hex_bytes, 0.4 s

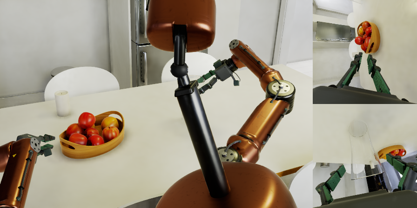R 192 699 1665, -76 64 14, -19 0 -98, 138. L -390 727 1214, 20 35 91, -24 92 -30, 21. Camera 1618, 0 43 91, 100 0 0

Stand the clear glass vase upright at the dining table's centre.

7FF80442980080080000F8008007FF800800800D8F
